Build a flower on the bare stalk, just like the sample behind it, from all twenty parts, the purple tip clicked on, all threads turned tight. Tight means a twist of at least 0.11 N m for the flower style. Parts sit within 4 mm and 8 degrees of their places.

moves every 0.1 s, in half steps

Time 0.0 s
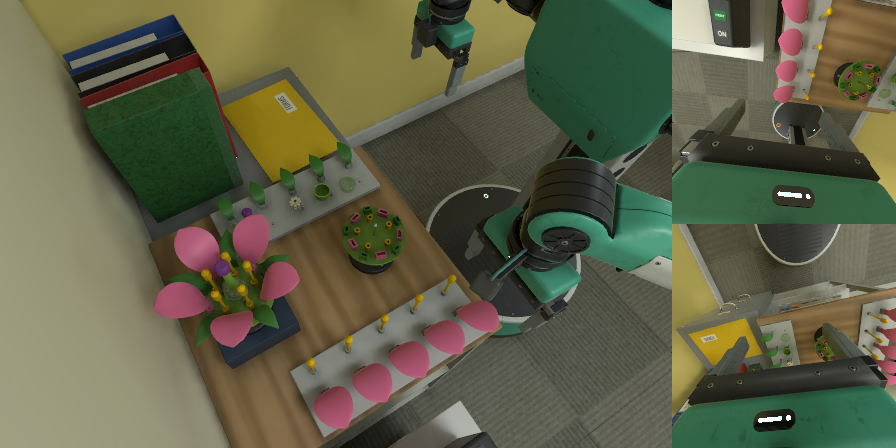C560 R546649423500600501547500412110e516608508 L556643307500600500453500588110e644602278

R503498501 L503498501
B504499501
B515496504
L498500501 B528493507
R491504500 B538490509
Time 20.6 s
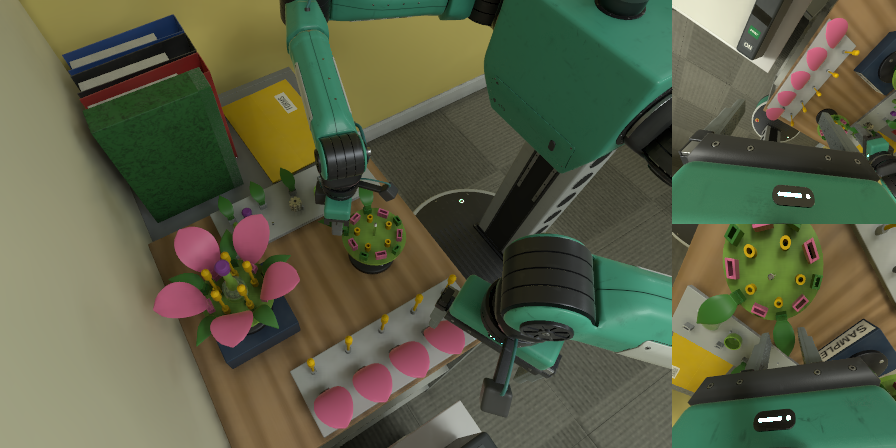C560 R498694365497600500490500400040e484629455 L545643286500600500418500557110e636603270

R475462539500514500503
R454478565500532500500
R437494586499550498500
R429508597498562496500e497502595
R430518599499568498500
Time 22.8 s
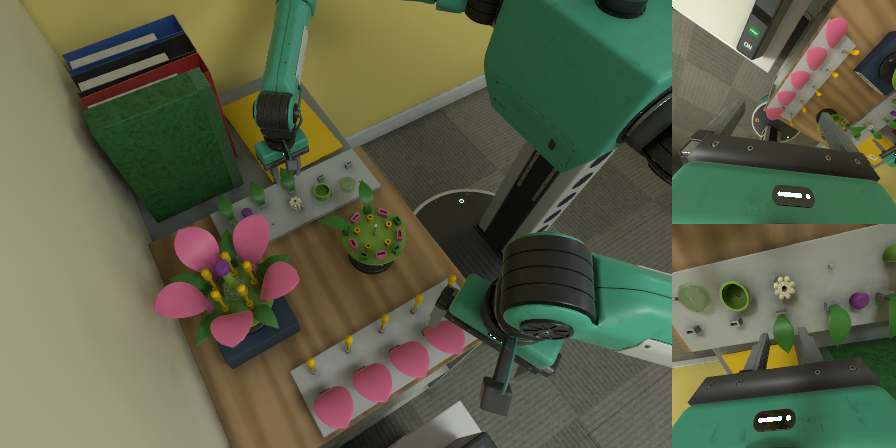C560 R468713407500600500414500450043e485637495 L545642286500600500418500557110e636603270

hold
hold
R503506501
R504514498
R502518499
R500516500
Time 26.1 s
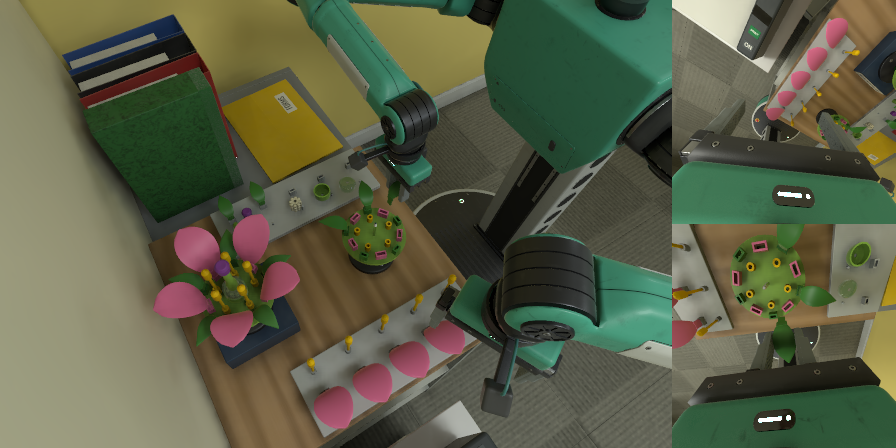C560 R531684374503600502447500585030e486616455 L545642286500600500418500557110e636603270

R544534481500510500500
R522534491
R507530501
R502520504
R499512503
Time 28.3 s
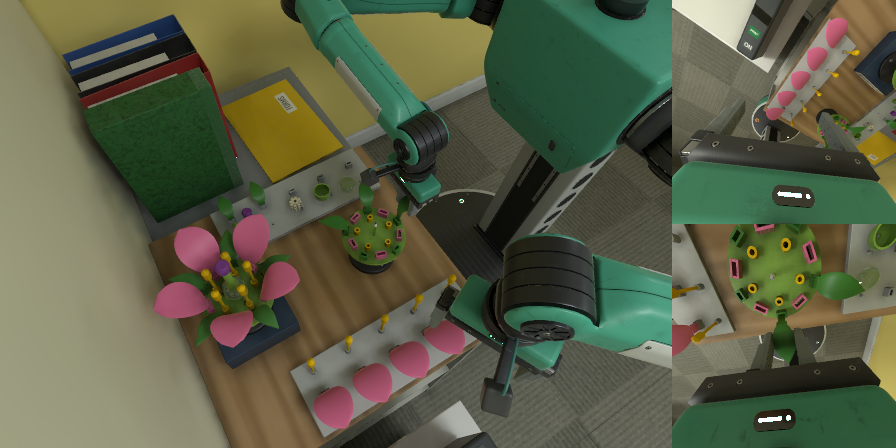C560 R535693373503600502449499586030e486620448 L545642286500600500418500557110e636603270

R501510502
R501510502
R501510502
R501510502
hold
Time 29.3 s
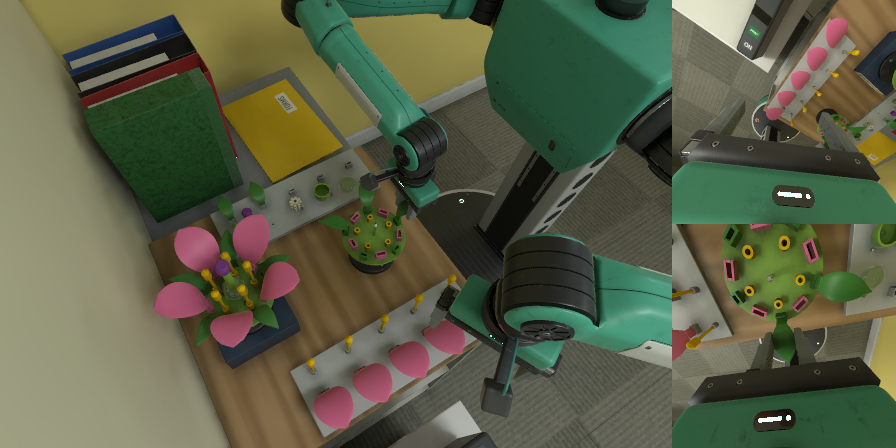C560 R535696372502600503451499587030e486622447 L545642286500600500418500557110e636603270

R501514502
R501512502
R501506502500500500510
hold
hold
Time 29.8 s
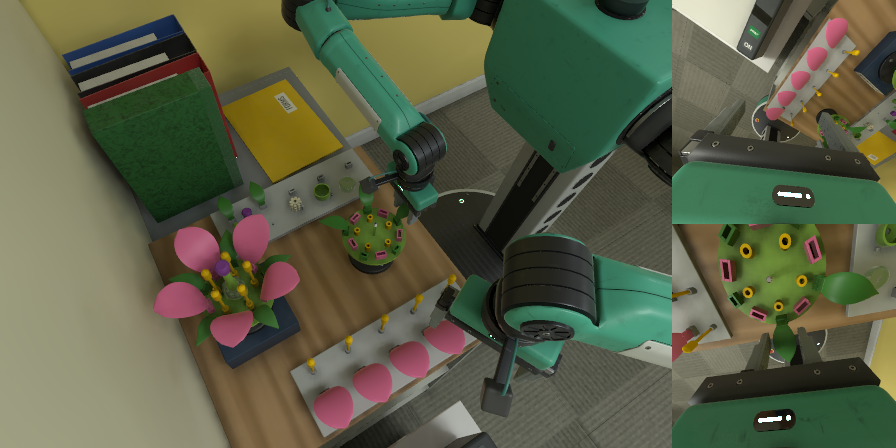C560 R535699372502600503451499587040e486624447 L545642286500600500418500557110e636603270

hold
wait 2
R500478504
R495458504
R476454510500496500500
R451466517500488500500
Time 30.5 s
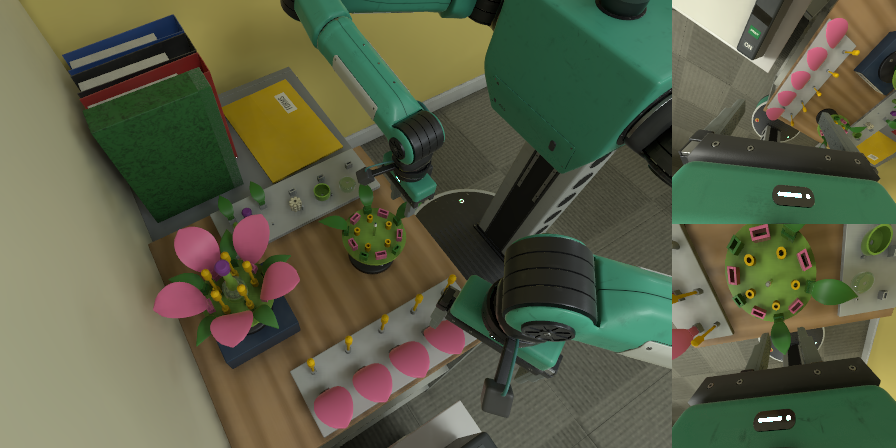C560 R531691373502600503448498586040e486620450 L545642286500600500418500557110e636603270

R419480526498472501500
R393490532498454501503
R380498536498438501500
R378502537498426501500e494510570
R380506536499420503500
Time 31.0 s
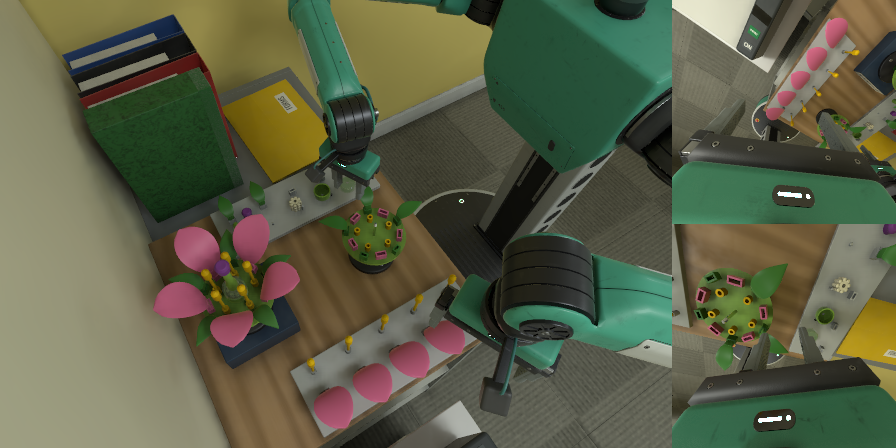C560 R501690382501600502412500548043e483622469 L545643286500600500418500557110e636603270

R379510534497420504500
R379516534498420501500
R380520536498420501500
R383524534498422501500
R388530535498426501500
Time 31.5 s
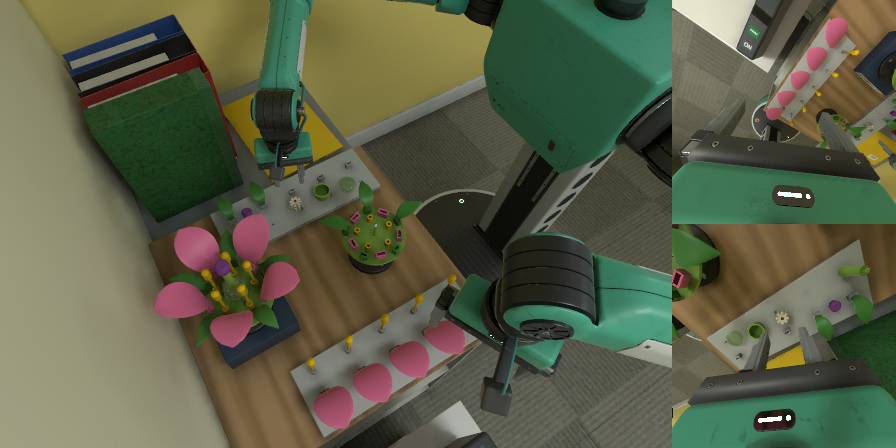C560 R469696391501600500403501477043e483628481 L545642286500600500418500557110e636603270

R397536530498440501500
R411542528499458503500
R436548520499474503500
R461550512500488500500e499524489
R482544504500496500500e497514486
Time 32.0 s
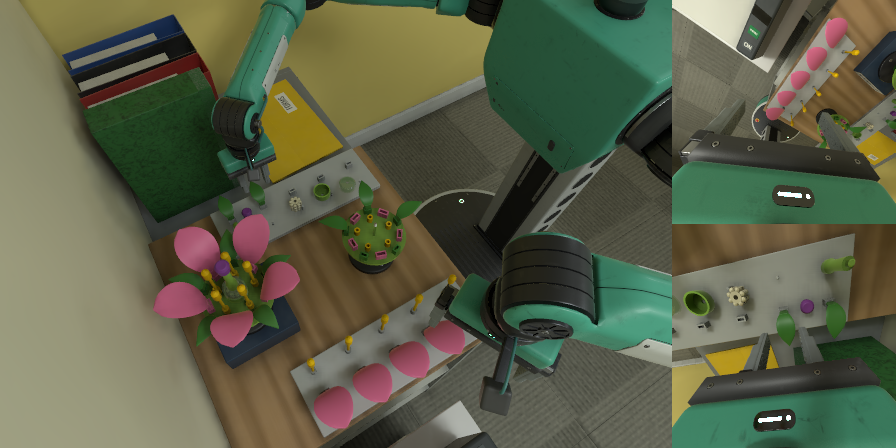C560 R450708397501600500413501450043e483635482 L545642286500600500418500557110e636603270

R496534500e500512491
R502522499e499514489
R503514501
hold
hold
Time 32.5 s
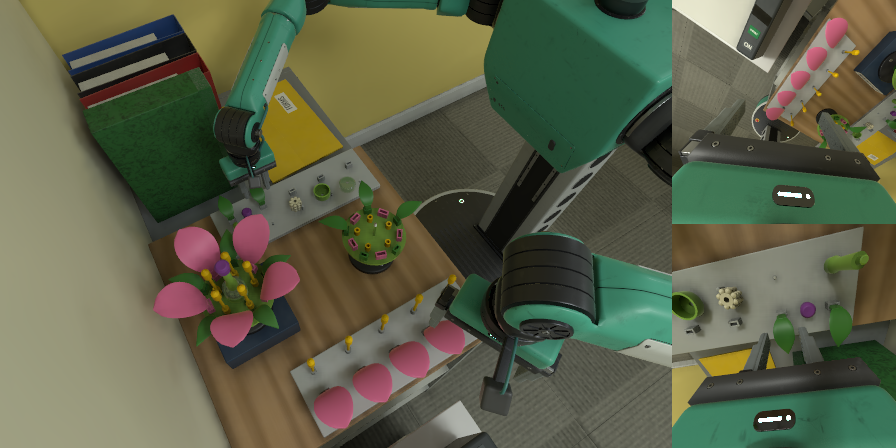C560 R450713397501600500413501450043e483637481 L545642286500600500418500557110e636603270

R503498501
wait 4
R502498499
hold
R503498501
hold
hold
R503506501
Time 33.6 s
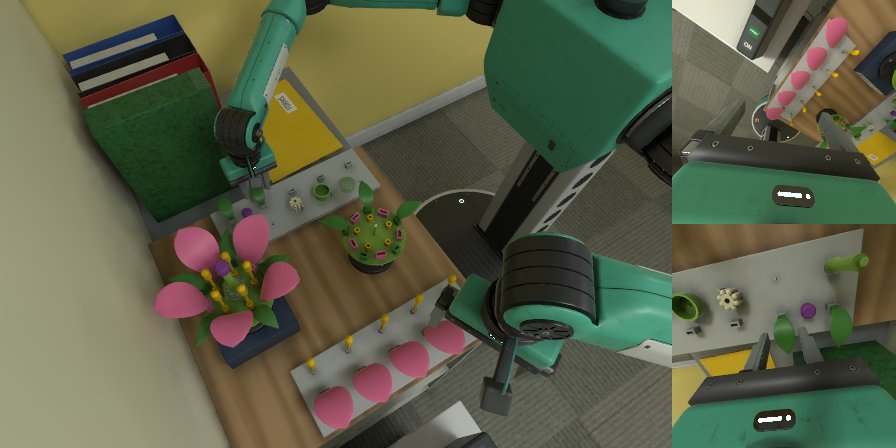C560 R450713397501600500413500450043e483637481 L545642286500600500418500557110e636603270

R502514499
R502516499
R501516502
R501512502
R501508502
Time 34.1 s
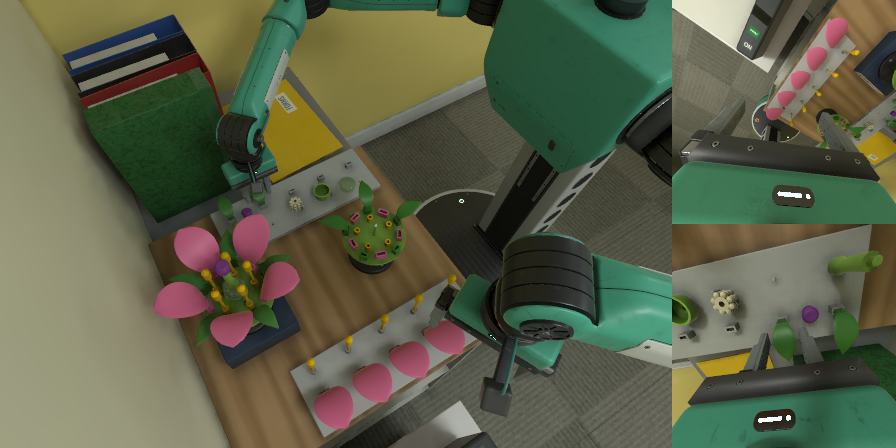C560 R450717396501600500413501450043e483639480 L545642286500600500418500557110e636603270

hold
hold
R503498501499500503460
R503498501499500503460
R501498502500500500469
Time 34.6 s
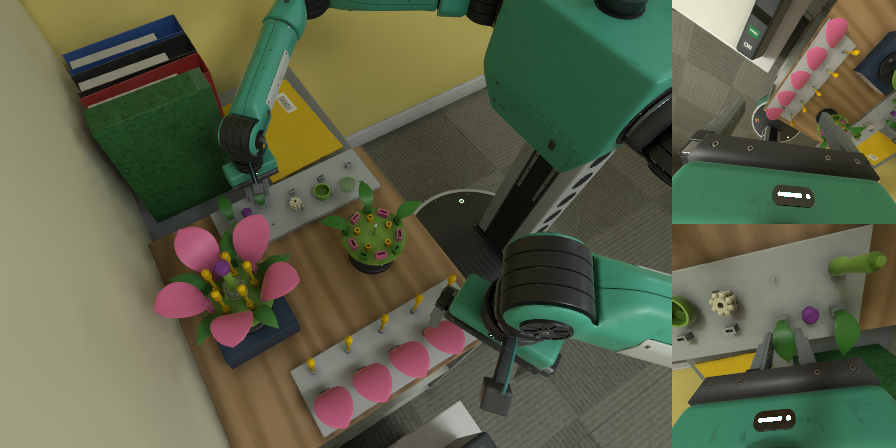C560 R450718396499600500413499450030e483640480 L545642286500600500418500557110e636603270

hold
R501498502
hold
hold
R501468502
R501438502500498500500
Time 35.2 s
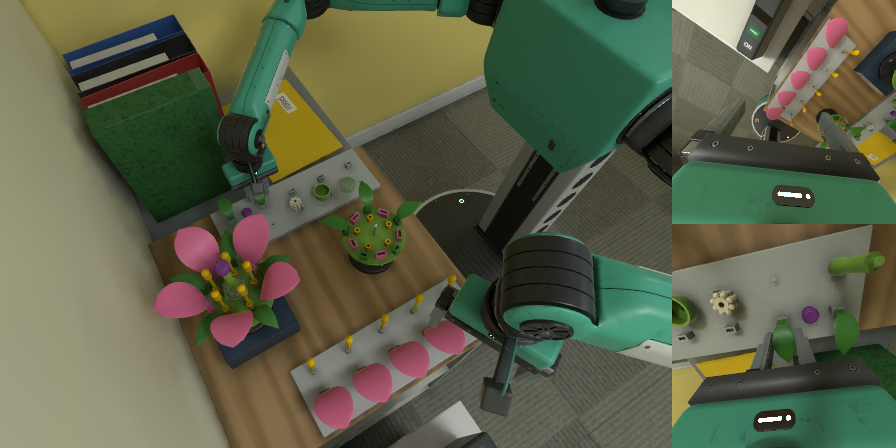C560 R450716396500600500413500450030e483639480 L545642286500600500418500557110e636603270

R504412500500486500500
R511400495500470500500
R532406475501448502500
R558422454503426501500
R577438438503410501500e500470453
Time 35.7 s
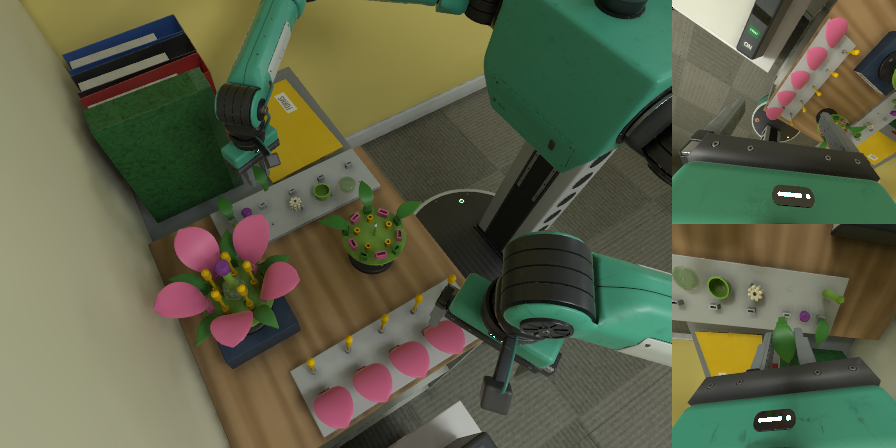C560 R457692391499600500438500421030e483629479 L545642286500600500418500557110e636603270

R584452430501402502500e501474446
R589464428501398502500
R591472427501398502500
R591480427500398500500
R593484426500398500500
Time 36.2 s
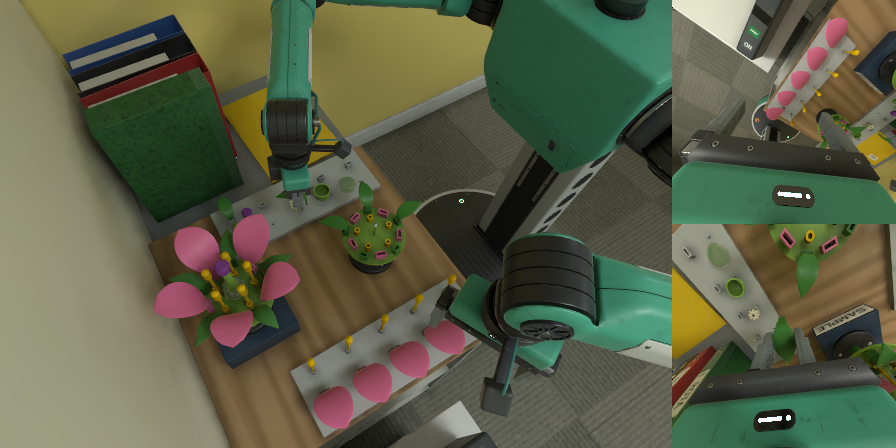C560 R480683371498600500528500404030e484624463 L545642286500600500418500557110e636603270

R593488426498400501500
R591494427499406503500e515496421
R588502430498422501500
R582508436498442501500
R566522448498464501500
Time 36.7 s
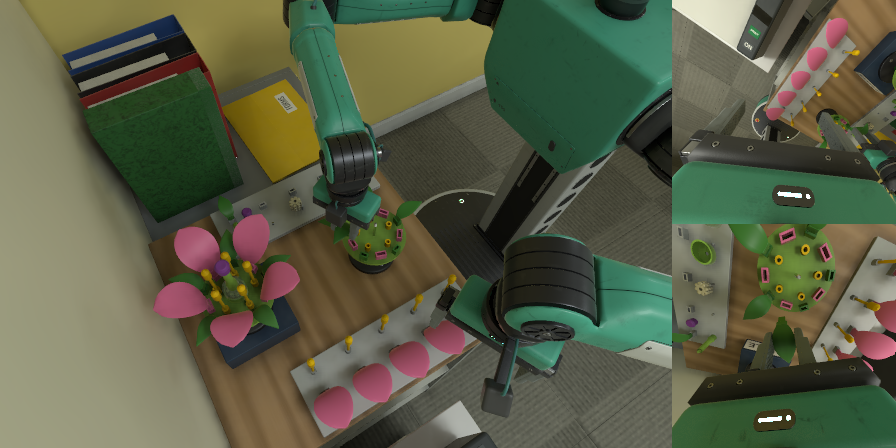C560 R504683351498600498588501452030e488624442 L545642286500600500418500557110e636603270

R548532461498482501500
R526534481499492498500
R511532495499498498500
R502524504
R500516504
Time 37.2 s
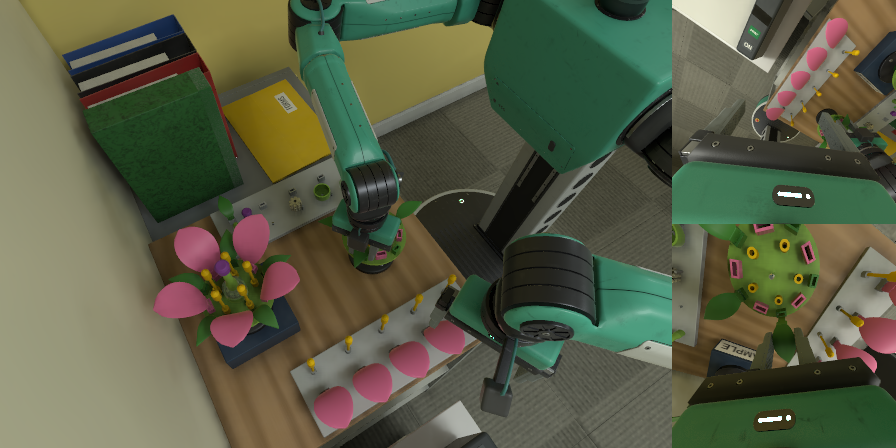C560 R510692345498600497592500460030e490629436 L545642286500600500418500557110e636603270

hold
hold
hold
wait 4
R500498504
hold
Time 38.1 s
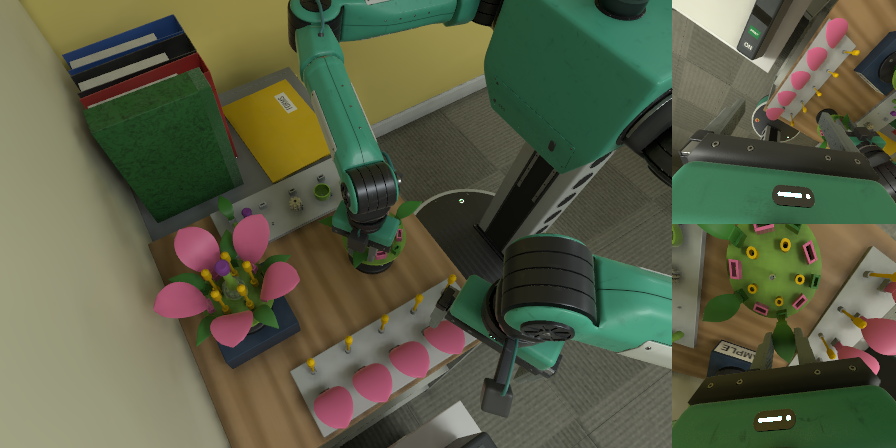C560 R510693345498600497592500460030e489630436 L545642286500600500418500557110e636603270

hold
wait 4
R501504502503504501500
R500510500507508501500
R500512500
R501510502
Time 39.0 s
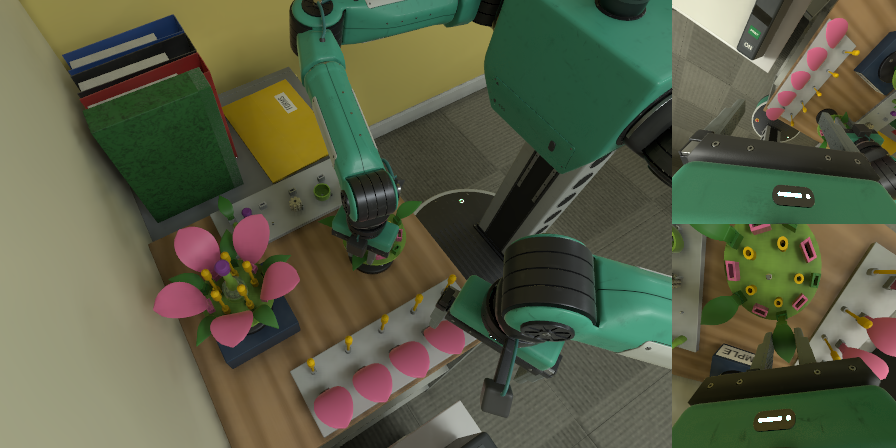C560 R510695345498600501590502457030e490630434 L545643286500600500418500557110e636603270

R500510504
R500508504
R501504502
hold
hold
hold
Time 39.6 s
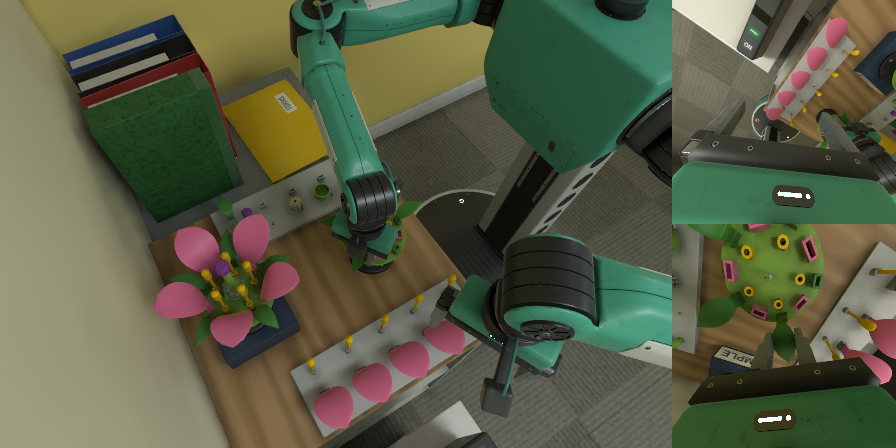C560 R510697345498600501590502457030e490632434 L545642286500600500418500557110e636603270

R502506504
R502514504
R501512502
R501506502500500500510
hold
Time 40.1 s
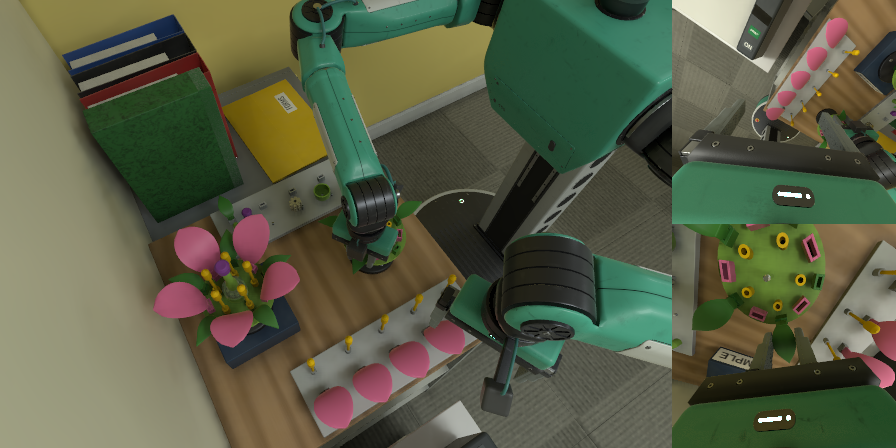C560 R510699345498600501590502457039e490633433 L545642286500600500418500557110e636603270

hold
hold
R500498504
hold
hold
hold
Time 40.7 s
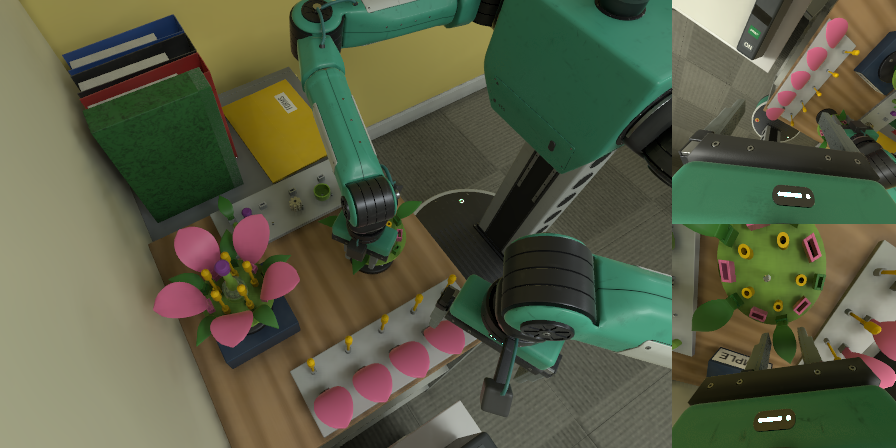C560 R510699345498600501590502457040e490633434 L545642286500600500418500557110e636603270

R501472502
R499446503500502500500
R491428509500510500500
R477424516500520500500
R444432532499538498500
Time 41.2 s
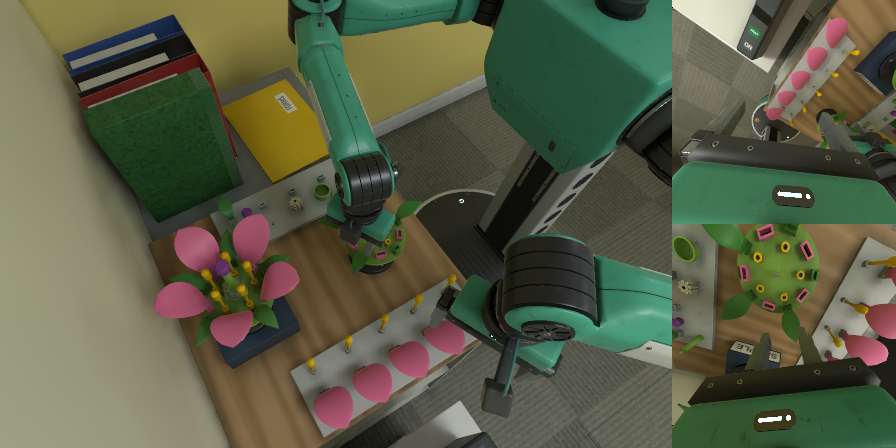C560 R506684347498600501585502447040e490626436 L545642286500600500418500557110e636603270

R414448548499556498503
R397468559501574497500e484480559
R393484559500586500500
R393498559500592500500
R391506560500592500500
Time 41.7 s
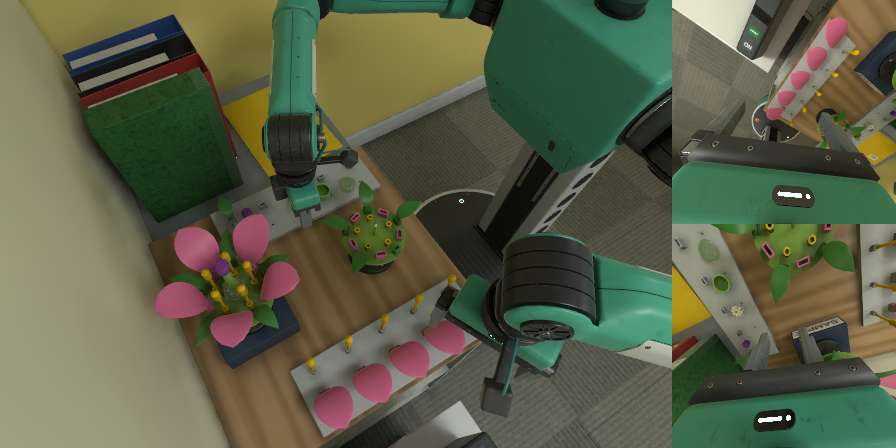C560 R478679362500600501525501403043e486622452 L545642286500600500418500557110e636603270

R389516561500592500500
R391522560498594501500
R395528558498594501500
R397536557500592500500
R404548554500586500500e497524512
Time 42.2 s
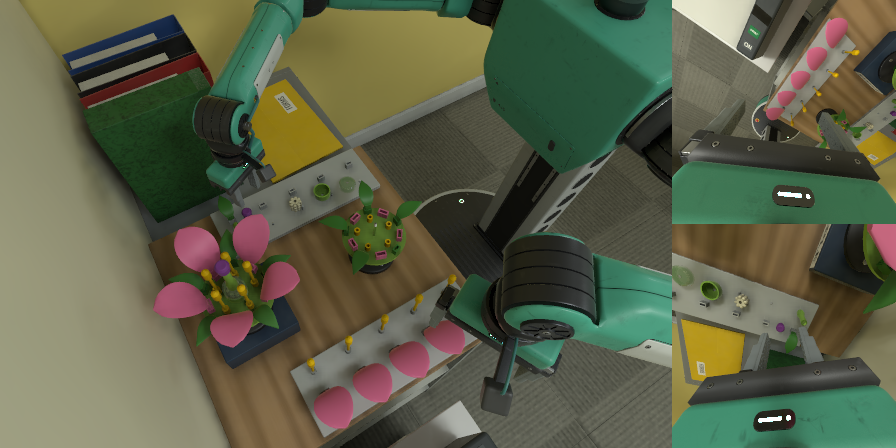C560 R449687377501600500442501419043e483626462 L545642286500600500418500557110e636603270

R411558550499576503500e497524504
R425566543499558503500e497534499
R441570533501540502500
R464568522500522500500
R483564511498510501500
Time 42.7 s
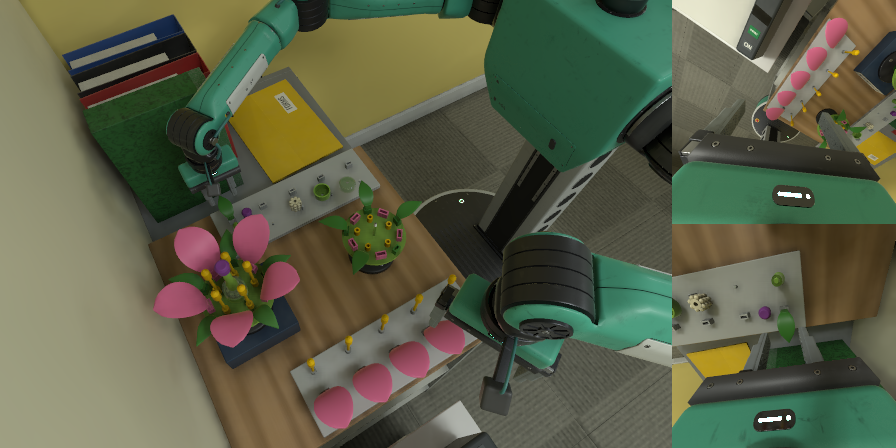C560 R433705386501600500414501449043e483635463 L545643286500600500418500557110e636602270

R495548503
R501534502
R504522503
R504514503
hold
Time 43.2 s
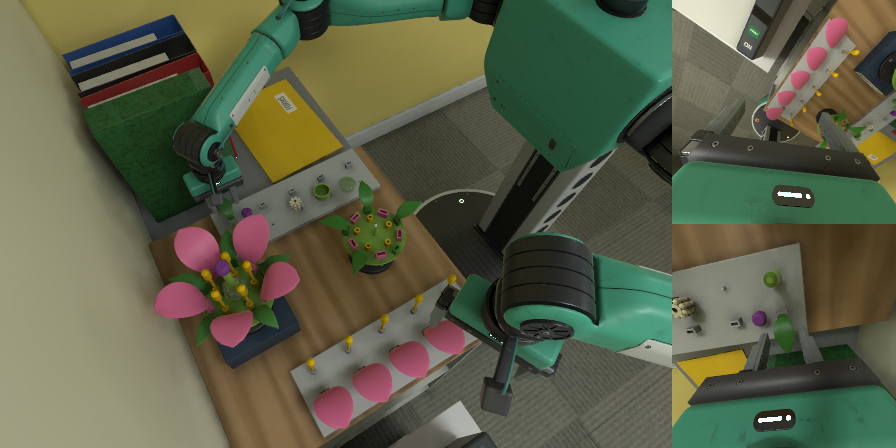C560 R432713386500600500414500450043e483640462 L545642286500600500418500557110e636602270

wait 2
R501498502
R501500502
R502506499500502500500
R502514499
R502518499501502502500
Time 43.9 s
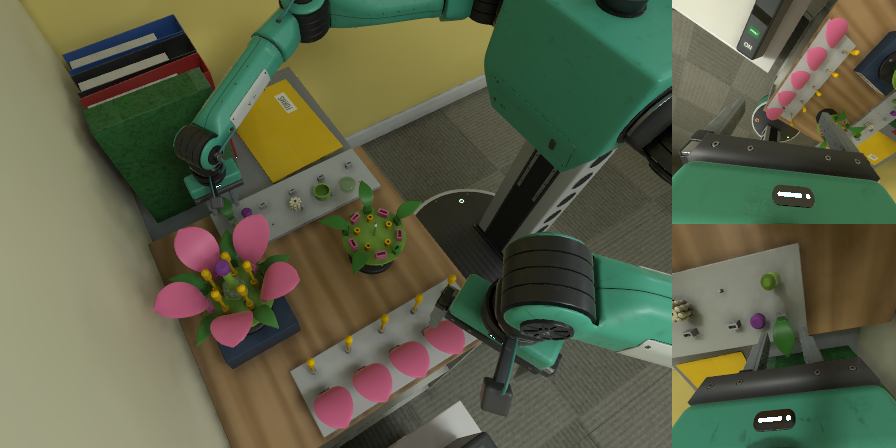C560 R432715386500600500413500450043e483641462 L545642286500600500418500557110e636602270

R503516501
R503512501500500500500
R502508504
hold
hold
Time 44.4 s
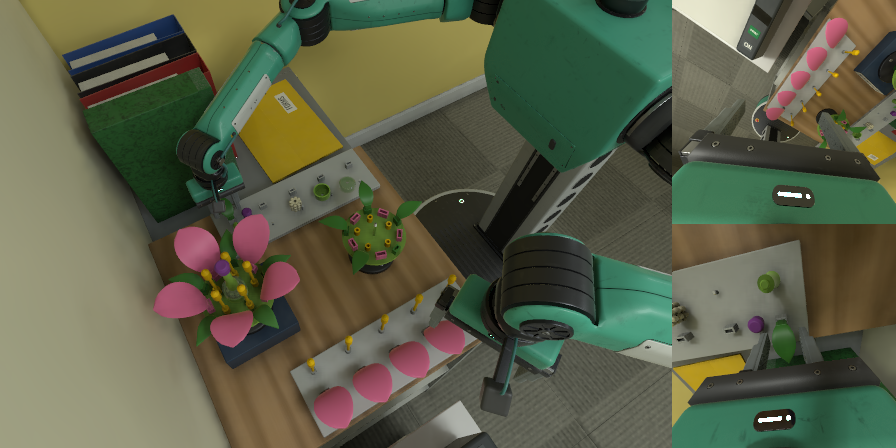C560 R432718386500600500413500451043e483642461 L545642286500600500418500557110e636602270

R501498502500500500460
R501498502500500500460
R503498501500500500463
hold
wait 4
R504498498
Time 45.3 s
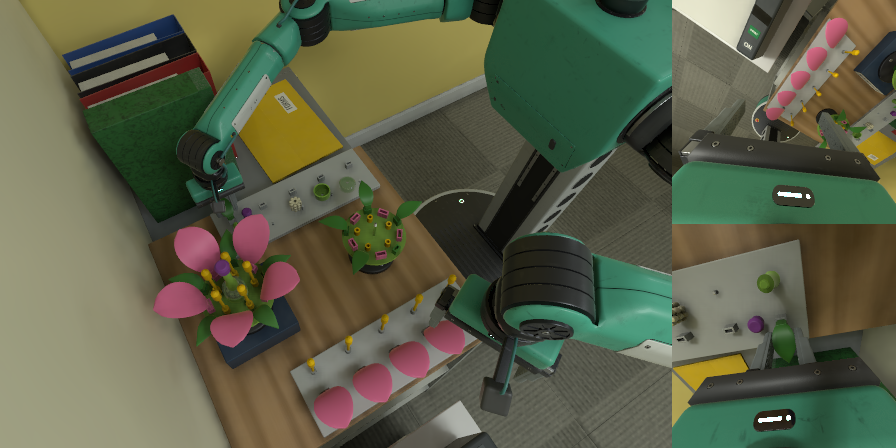C560 R432718386500600500413500451030e483642461 L545642286500600500418500557110e636602270

hold
hold
hold
R503470501
R503440501500502500500
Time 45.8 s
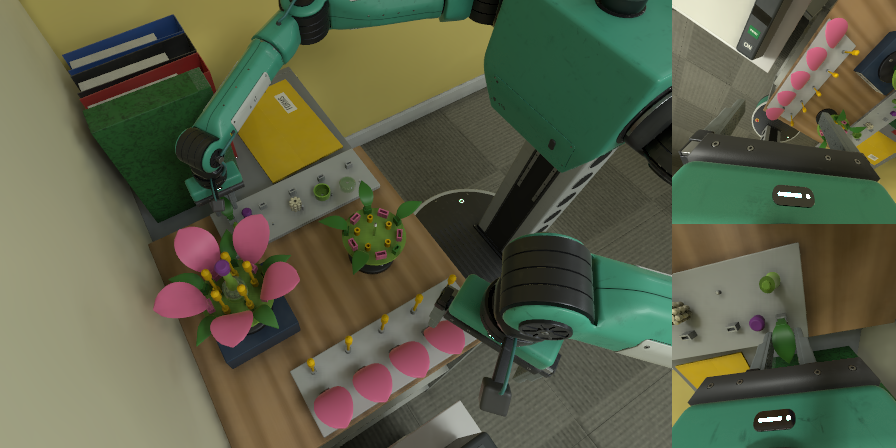C560 R432714386500600500413500451030e483641461 L545643286500600500418500557110e636602270

R504414500500510500500
R513404498500522500500
R541410489500540500500
R574426478500558500500
R596444469500578500500e503458501
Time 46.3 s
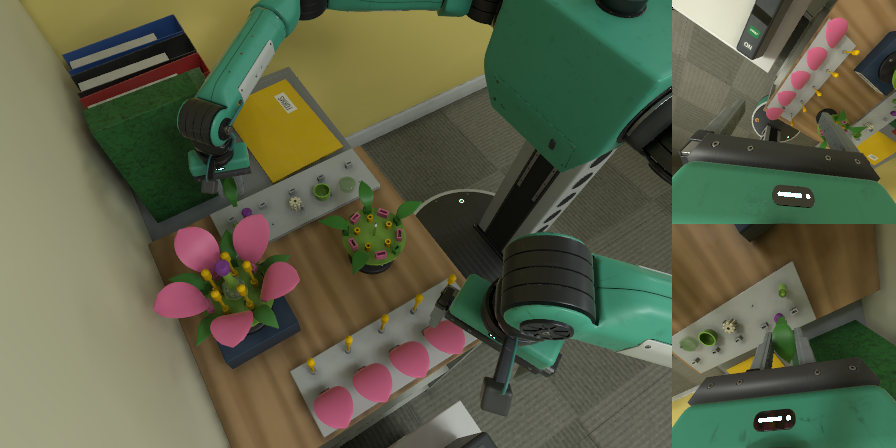C560 R443692382499600500401499485030e483629465 L545642286500600500418500557110e637602270

R607456464500594500500
R610466462502600499500
R612472461501602497500
R615478462499604498500
R616482464499604498500e508472465
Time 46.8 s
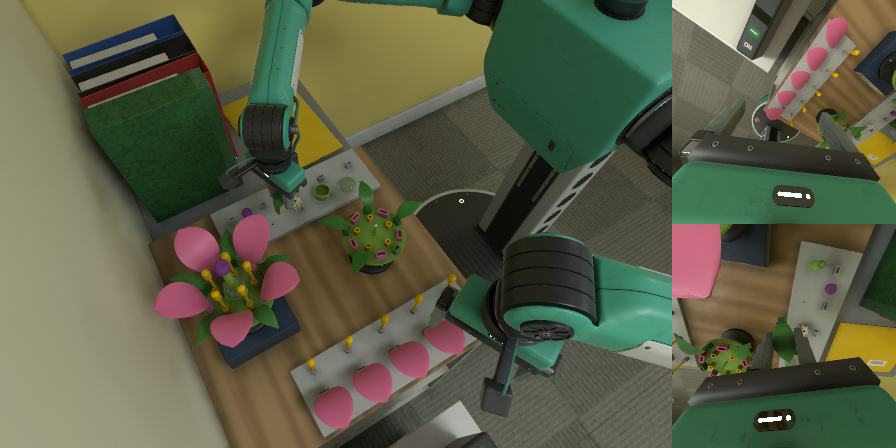C560 R473684371500600501431499572030e484621462 L545642286500600500418500557110e636603270

R613484463501604497500
R615488462501604497500
R615490462501604497500
R615492462499602498500
R615496462499598498500e520474441
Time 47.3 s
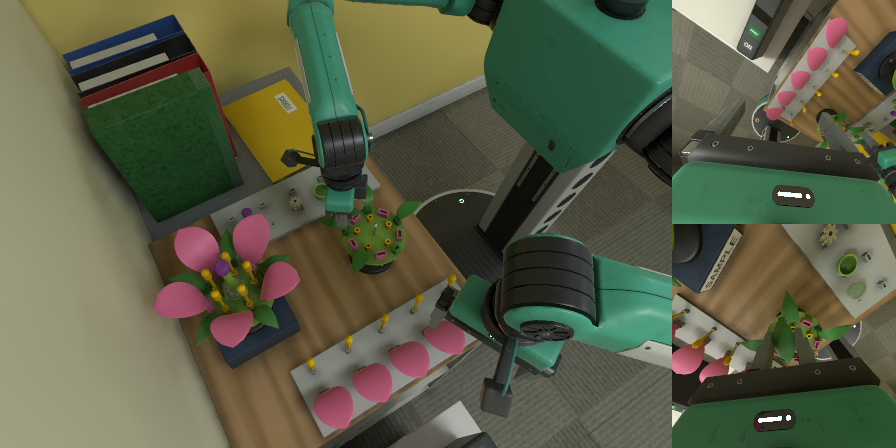C560 R504682360502600500519499598030e487613451 L545643286500600500418500557110e636603270

R616500464501592497500e525472437
R614504465501574497500
R604512467499552498500
R584522472499530498500
R562528481499516498500
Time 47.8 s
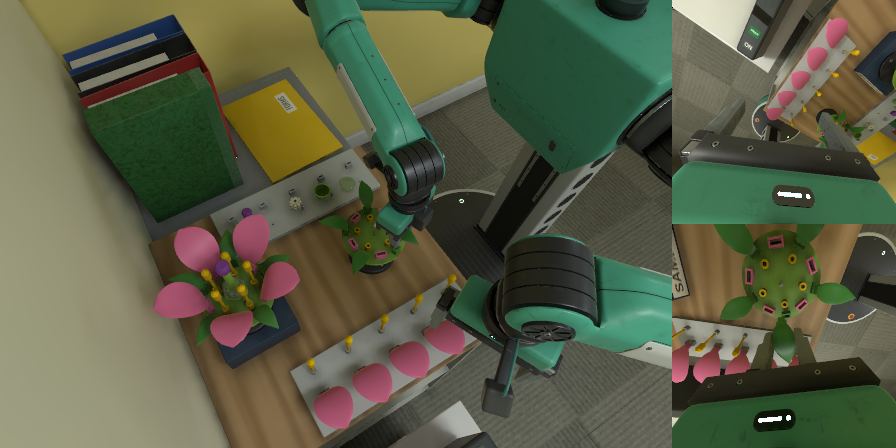C560 R530686350503600500565498576030e494608434 L545642286500600500418500557110e636603270

R536532491
R513532500
R501524502
R499516503
hold
